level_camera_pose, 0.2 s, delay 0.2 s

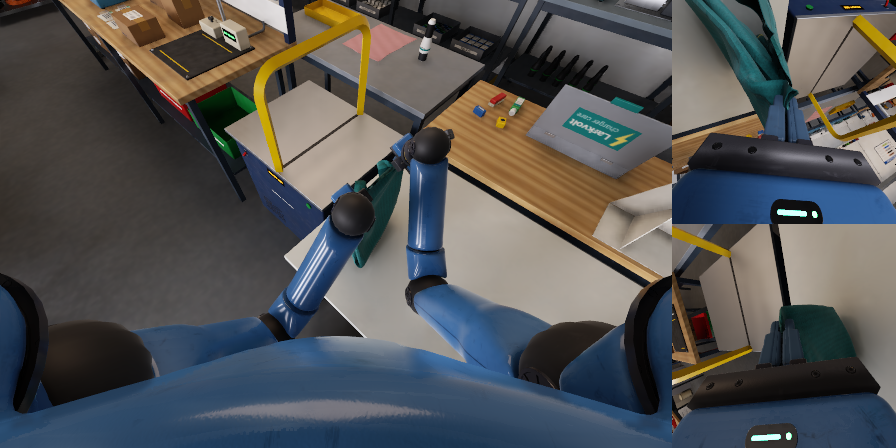R 186 550 533, -2 80 61, 63 48 -61, 6. L 42 550 385, 5 76 65, -63 -48 61, 7. Base. Head 0 60. Camera 846, 0 87 50, 100 0 0
R546637383498580561563548439006 L510638346505576565437452561007 B500500500 E500500

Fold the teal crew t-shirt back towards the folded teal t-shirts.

R550629387495574567559557443004 L514629350501571571441443558006
